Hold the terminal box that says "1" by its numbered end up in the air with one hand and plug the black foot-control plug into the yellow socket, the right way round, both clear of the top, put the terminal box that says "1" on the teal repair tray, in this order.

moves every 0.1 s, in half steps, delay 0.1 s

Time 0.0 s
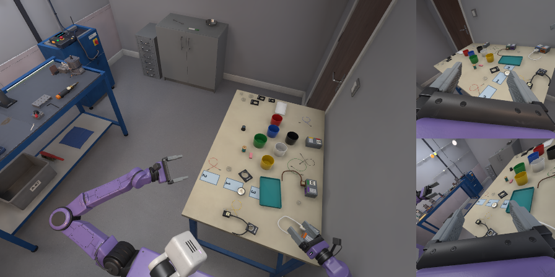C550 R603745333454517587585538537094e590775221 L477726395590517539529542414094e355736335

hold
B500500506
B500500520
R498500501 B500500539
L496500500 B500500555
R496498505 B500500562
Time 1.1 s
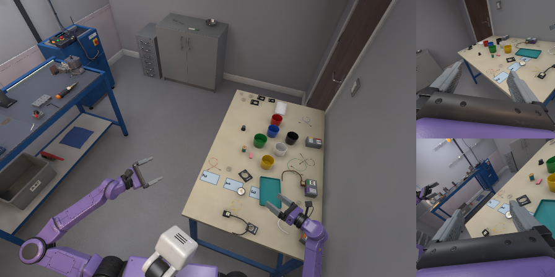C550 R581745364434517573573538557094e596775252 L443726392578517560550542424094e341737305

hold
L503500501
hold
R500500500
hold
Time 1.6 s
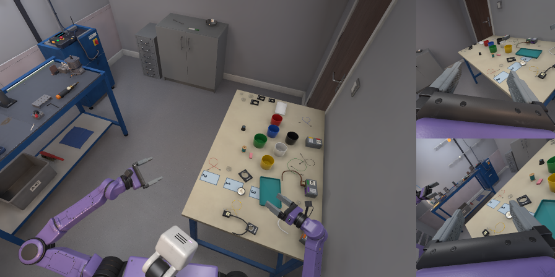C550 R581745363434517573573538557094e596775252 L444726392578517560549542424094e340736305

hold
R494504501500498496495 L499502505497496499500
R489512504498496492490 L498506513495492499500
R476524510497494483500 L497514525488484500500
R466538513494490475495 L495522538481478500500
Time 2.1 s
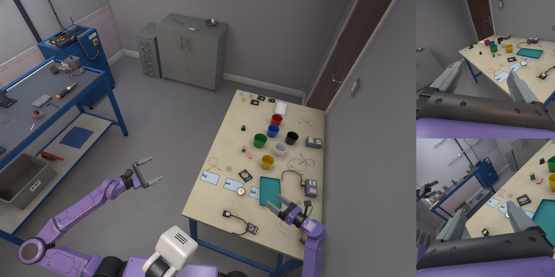C550 R581746364434519572573537558084e596774252 L444726393577518562551540424094e341736305

R455552515494486466500 L493528551476470498500
R445562517492482460494 L492532561471464499497
R439570515490478457500 L490536564468458498500
R434574514490474457495 L491536566468458498500
R432580508490472457500 L489538567468456498500
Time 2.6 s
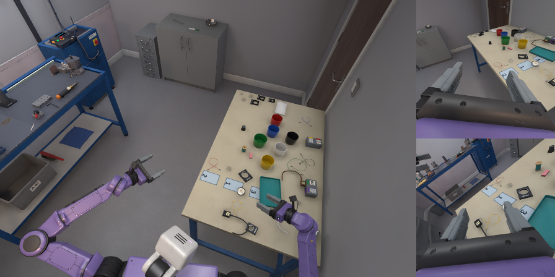C550 R571756367433537564574522564068e599769254 L443732404563530572567527431091e344727309

R429582503491468459495 L491538566468456498500
R429584498492466460500 L490540564467456499500
R427584495493464462495 L489538563467456499497
R428580489494462466500 L489538563467456499500
R429574482495462468500 L490538562469458500500
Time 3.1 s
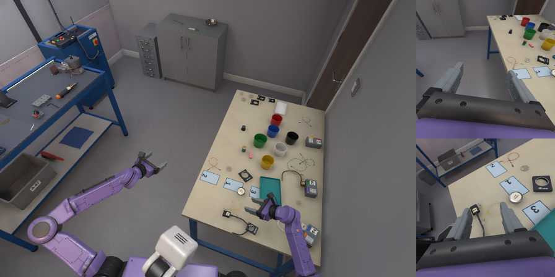C550 R557772367434559547562507578058e603761260 L441740416541546579585513448088e353716318

R434564479495462473500 L492538561469458500500
R441554475496464474500 L491540559468458498500
R450550479498468480500 L491538559467458499500
R459546483498476485500 L490538557467458499500
R469542491498484492500 L490538557467458499500
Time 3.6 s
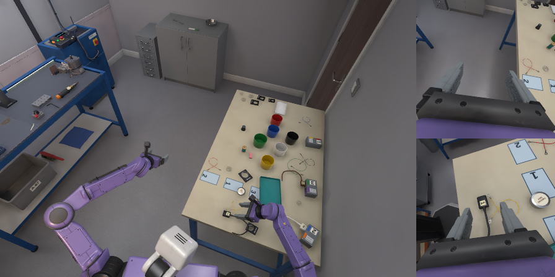C550 R545784364436571529542500591058e605753267 L439747428520562576596503472088e366707328

R479536496 L492538556467458499500
R488524500 L492538556468456498500
L494538555469458500500
R498504501 L493534551471460499500
L496530544474466499500
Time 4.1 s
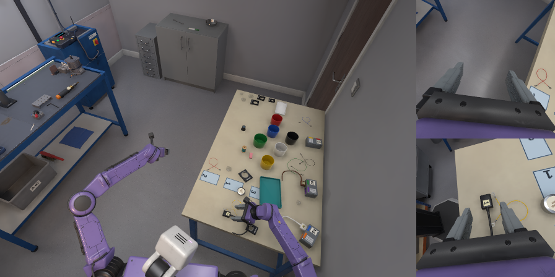C550 R542790363437573525537500593058e605751270 L437755440500578563600500500088e383705339

L496522533478474499500
L497516523486482499500
L498510513
hold
L499500503500498500500
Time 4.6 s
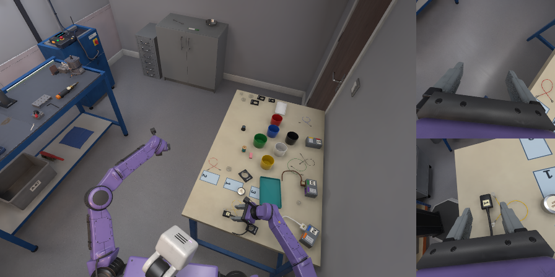C550 R542790363437573525537500593058e605751270 L437759445492585552599500515088e395709346

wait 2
L500500500
R498500501
R497506502501500497500
R490512503499498494500
R484524508498496492500
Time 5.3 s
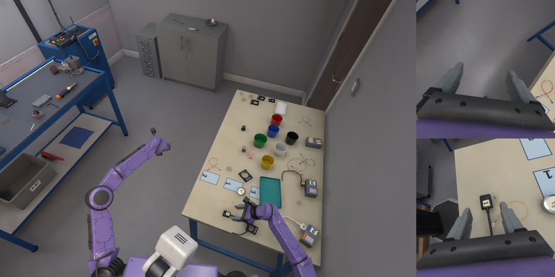C550 R542790363437573525537500593058e605751270 L437759445492585552599500516088e396709346

R477534509497494490500
R476542510497494490500
R476544510
R477540509
R481536507499500498500
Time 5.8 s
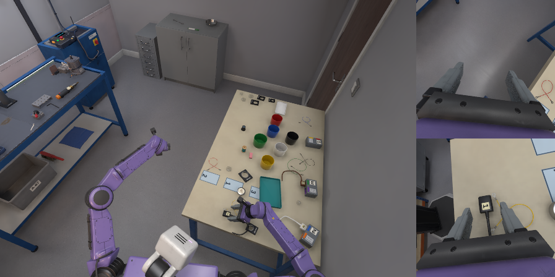C550 R538797365440577522534500594058e605745277 L437759445492585552599500516088e396709346

R484528505
R490520503
R494512501
hold
hold
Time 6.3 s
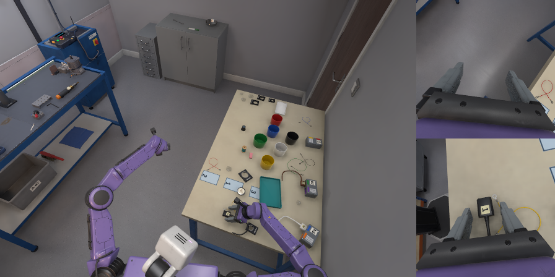C550 R535802366441578522534500594058e605743281 L437759445492585552599500516088e396709346

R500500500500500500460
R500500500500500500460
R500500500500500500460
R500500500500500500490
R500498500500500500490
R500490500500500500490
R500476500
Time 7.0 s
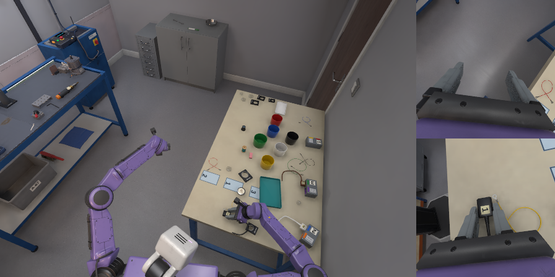C550 R535802366441578522534500594031e605743281 L437759445492585552599500516088e395709346

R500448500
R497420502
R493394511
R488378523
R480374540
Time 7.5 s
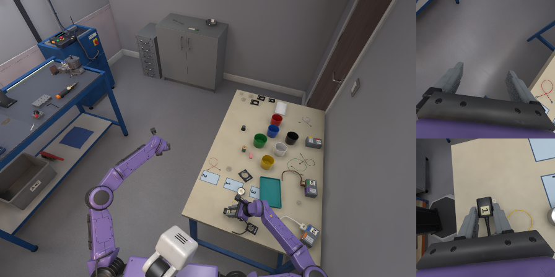C550 R535792366441578522534500594032e605742280 L437759445492585552599500516088e396709346

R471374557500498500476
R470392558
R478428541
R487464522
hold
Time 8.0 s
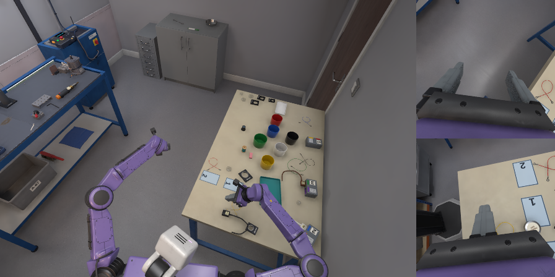C550 R530770376441578521534500594000e601729289 L437759445492585552599500516088e396709346

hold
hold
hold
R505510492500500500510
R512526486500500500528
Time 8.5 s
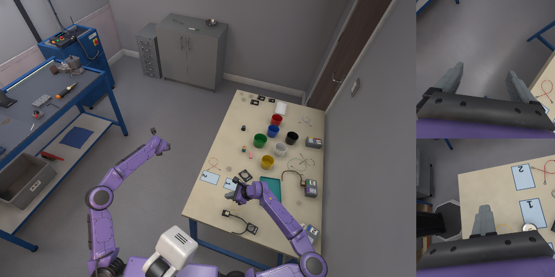C550 R530768377441578521534500594000e601728290 L437759445492585552599500516088e396709346

R525552471500502500500
R535574458500504500521
R544592448
R546596444500504500507
R539582453
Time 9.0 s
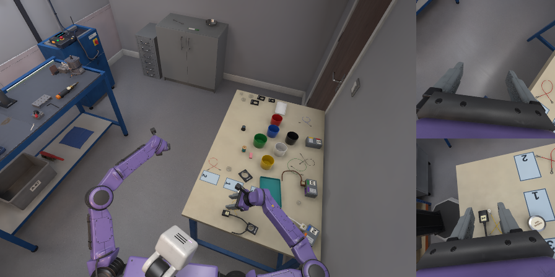C550 R535778371441578522535500594049e604736283 L437759445492585552599500516088e395709346

R528562465
R515536479
hold
hold
hold
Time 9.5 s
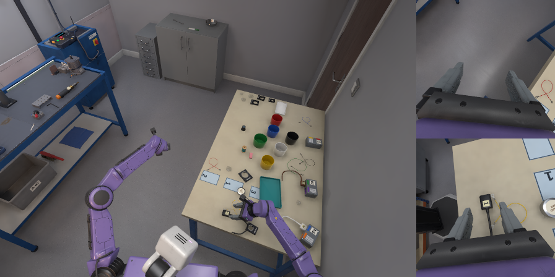C550 R540790364441578523536500593056e605746275 L437759445492585552599500516088e396709346

hold
R497506502
R493514504
R487526506500498500500
R482536509500496500500
R477544509
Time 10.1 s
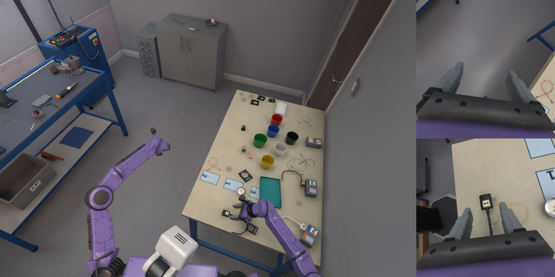C550 R539791365441578523536500593056e605746275 L437759445492585552599500516088e395709346

R476546510500496500500
R477542509
R481538507
R486530504
R490520503
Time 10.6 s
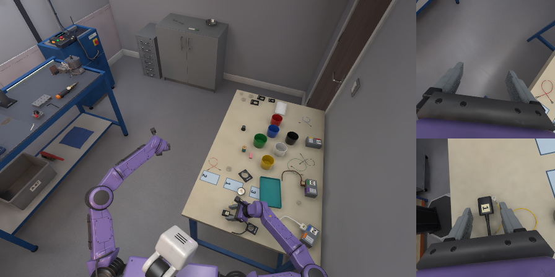C550 R535800367441578521533500594056e605742281 L437759445492585552599500516088e396709346

R494512501
hold
hold
R500500500500500500460
R500500500498500501460
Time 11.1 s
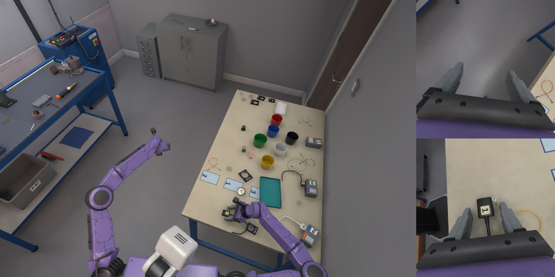C550 R534802367441578521533500594056e604741283 L437759445492585552599500516088e396709346

R500500500498500501460
R500500500498500501490
R499500498500500500490
R499490498500500500490
R499476498
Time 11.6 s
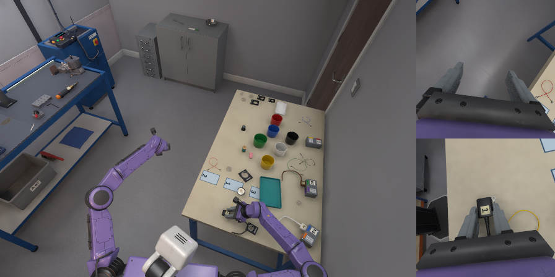C550 R534802367441578521534500594031e604741283 L437759445492585552599500516088e395709346

R500448500
R499420503
R495394510
R491378520
R482372539
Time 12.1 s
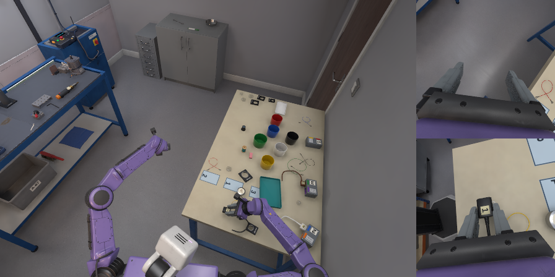C550 R534790368441578521534500594031e604740281 L437759445492585552599500516088e395709346

R473374556
R466380567
R465390570
R471410560
R477434544
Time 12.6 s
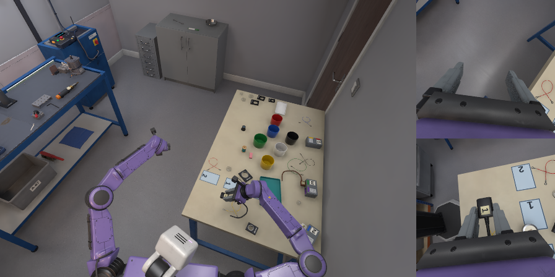C550 R529767379441578520533501594031e600727291 L437759445492585552599500516088e396709346

R486460527
hold
hold
hold
hold
hold
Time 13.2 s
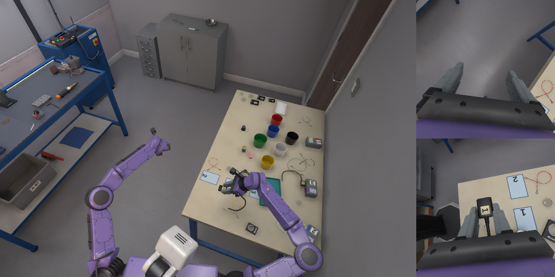C550 R526760383441578521534500594031e596722297 L437759445492585552599500516088e396709346

B500500506
B500500516
B500500529
R496500500 L496500500 B500500540
L495500499 B500500551
L495500499 B500500560
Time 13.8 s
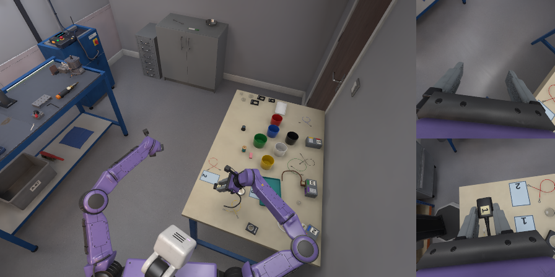C550 R518760387439578517527500596031e594722305 L424759443488585552597500523088e390709341

R497500499 B500500568
B500500574
L497500499 B500500580
R497498499 B500500583
B500500584
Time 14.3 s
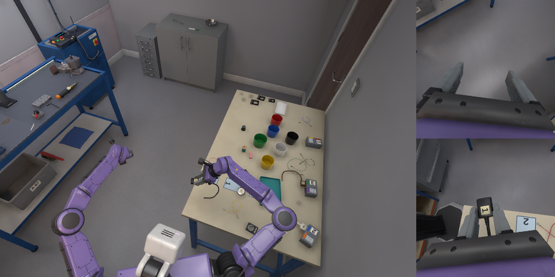C550 R486760395437578502503500600031e579722334 L381759426476585547589500546088e373709319

B500500583
B500500581
B500500577
B500500571
L502498499 B500500564
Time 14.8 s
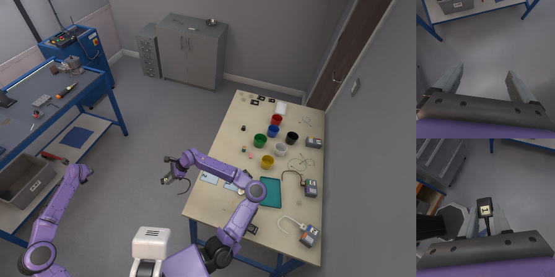C550 R447760394439578483474500597031e554722363 L338759394463585538572500569088e361709289

B500500555
R503500501 L503498501 B500500545
B500500533
B500500522
R504500502 L504500502 B501500510
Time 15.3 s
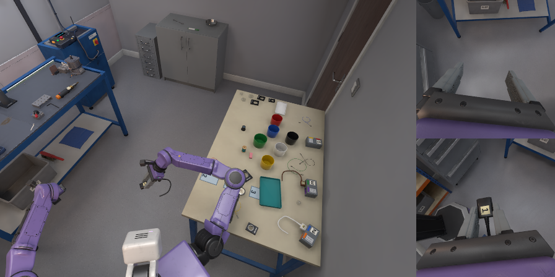C550 R423760388443578473457500590031e534722377 L316759368457585531558500581088e358709269

R505500501 L505500504 B507500508
L502500503 B520500516
R498502501 B535501530
L490508503 B549502541
B558503548
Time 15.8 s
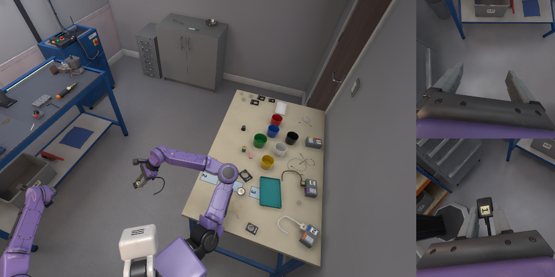C550 R413759390444577470452500588031e523722386 L307758364455584529553500585088e353709268

L493504497 B562503551
B560503550
B554502545
B544502536
B531501525
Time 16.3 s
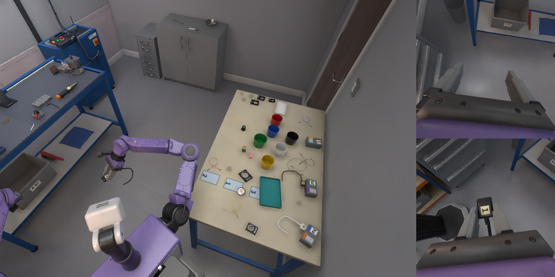C550 R369760399451578460437501578031e480722414 L269759355451585520538500593088e333709268

L504496500 B515500512
R509496499 L508494502 B505500500
R509494499 B504500494
B509500489
B514500485
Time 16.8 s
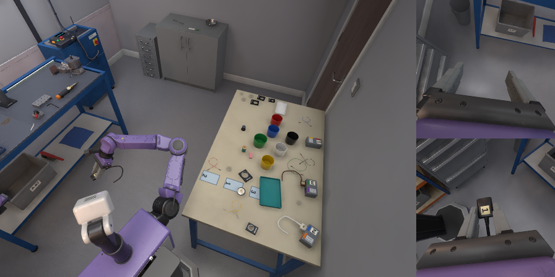C550 R358760401453578458434500575031e468722420 L260758353450585518534500594088e326709269

B519500480
B523500476
R503500501 B527499471
R503500501 L502498503 B531499466
B535499462
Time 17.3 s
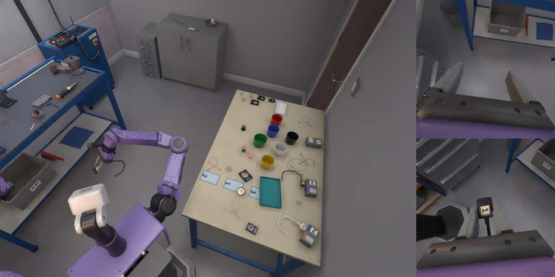C550 R358760412450578462440500580031e469722424 L257759372452585522541500591088e317709283

B539499459
R501500502 B543498453
B547498449
B550498447
B554497444
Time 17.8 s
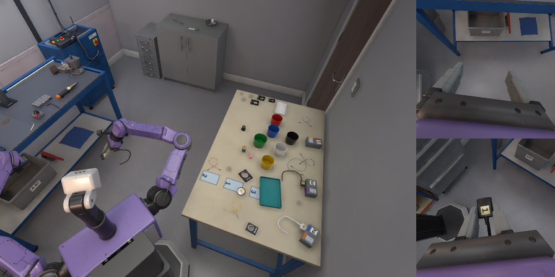C550 R362760436445578470453500588031e473722430 L255759411456585529554500584088e301709315

B557497439
L501500502 B560496436
L502500503 B563496434
B566496431
B568496430
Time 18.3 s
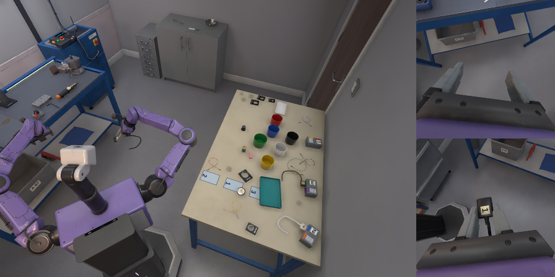C550 R373760468439578483473500596031e480722438 L263759467463585538571500570088e287709363

B570495426
L503500501 B573495422
B575494422
B576494420
R503500501 B577494419
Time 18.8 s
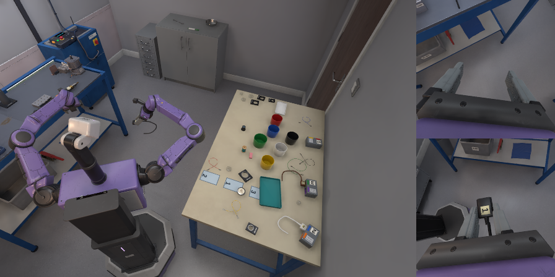C550 R394760503437578499499500600031e490722446 L289759531474585546587500549088e284709424

B578494419
B580494417
B580493415
B581493415
B581493416
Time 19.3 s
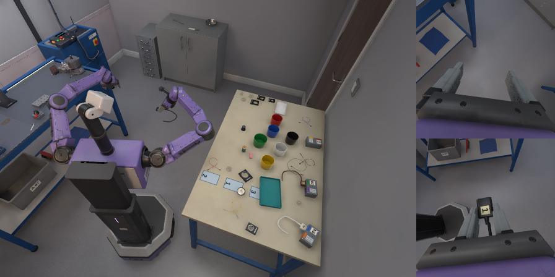C550 R429760533440578518529500596031e503722450 L336759591489585552598500521088e300709490

B581493417
B580493416
B580493417
B579493419
B578493419
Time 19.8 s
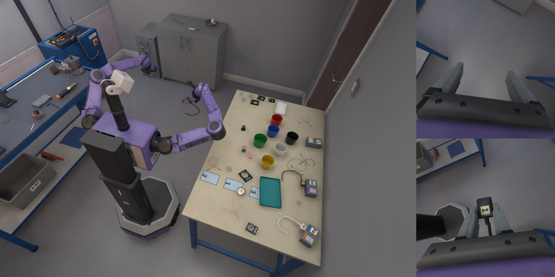C550 R472760553448578535556500583031e518722451 L401759636505585553600500490088e337709550

B577494420
B576494422
B574494423
B572494425
B570495429
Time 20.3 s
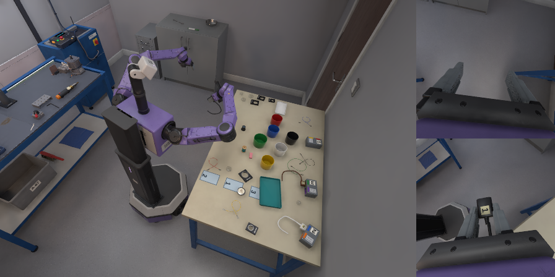C550 R517760558460578549578500563031e531722447 L473759658520585549593500462088e386709595

R499500498 B568495432
B565495434
B562496436
L499498498 B559496441
B556497444
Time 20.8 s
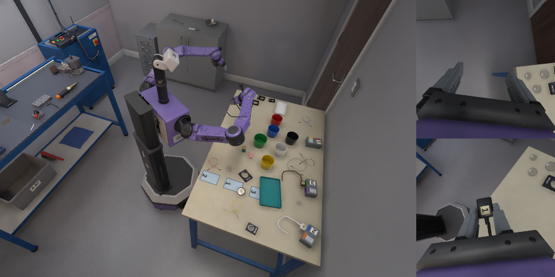C550 R556760552474578557591500541031e542722441 L539759660532585542580500440088e439709621

B553497447
B550497452
L497498499 B546498455
B542498460
R498498501 B538498463
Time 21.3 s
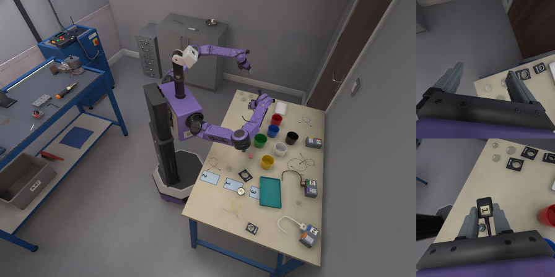C550 R585760540486578561598500522031e549722435 L590759649540585535566500425088e484709631

B535499466
B531499473
B527499477
L497500502 B522499480
B518500484
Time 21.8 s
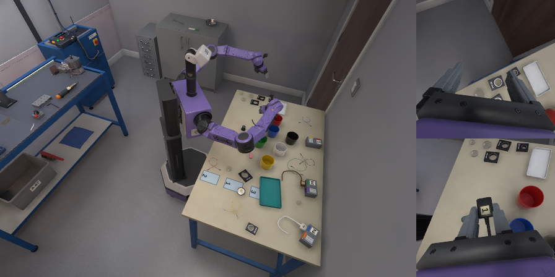C550 R602760530494578563600500510031e553722430 L620759638544585530556500417088e513709633

R497498502 L495498503 B514500488
B509500491
B505500494
B501500495
B500500490
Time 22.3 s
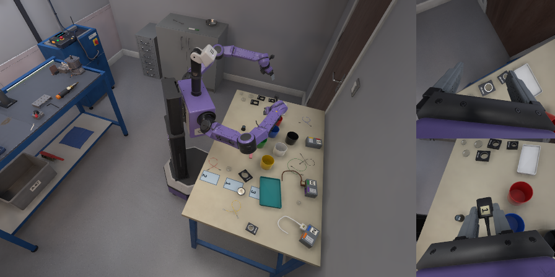C550 R608760528496578563600500506031e555722429 L630759634545585528553500415088e522709634

B500500482
B500500473
R502500496 L502500496 B500500466
R500500496 B500500459
L500498496 B500500452
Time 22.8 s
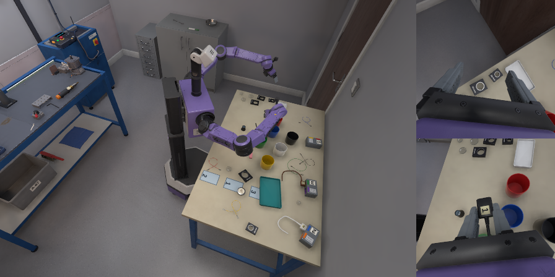C550 R607760519500578563600500499031e548722424 L636759624547585525547500412088e529709630

B499500445
R499500498 L501500497 B499500438
B500500432
L501498497 B500500428
R499500498 B500500423
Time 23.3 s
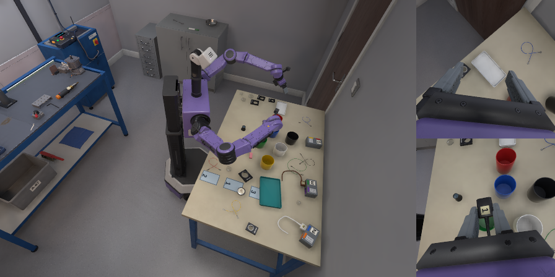C550 R601760492513578562598500479031e525722411 L651759589551585515529500404088e547709617

B500500419
B500500415
L499500498 B499500414
B499500412
B499500411
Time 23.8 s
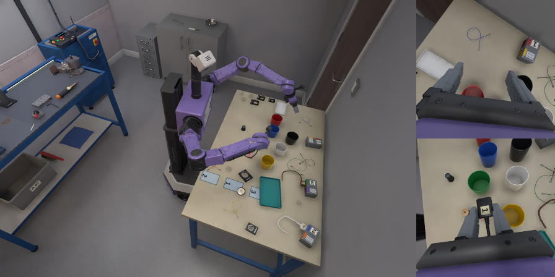C550 R585760457530578556588500452031e488722402 L660759536553585500500500400088e569709592

B500500410
B500500411
B500500413
B499500416
B499499420
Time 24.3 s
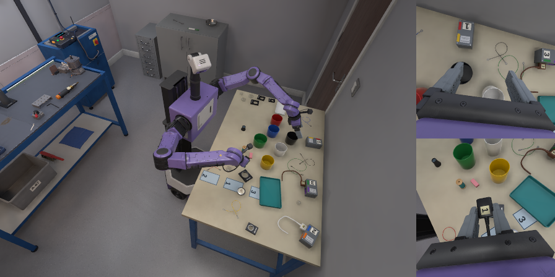C550 R556760427546578544569500427031e447722404 L652759478550585484470500405088e582709560

B499499424
B500499428
B500499433
B500499440
B499499447
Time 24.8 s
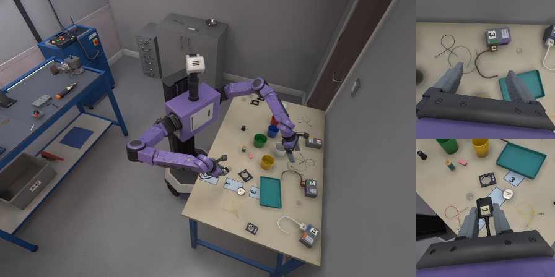C550 R525760409556578530547500412031e414722416 L631759433544585471445500416088e586709530

R501498502 L502498503 B499499454
B500499461
L502500503 B500499468
R503500501 B500499477
R503500501 B499499486
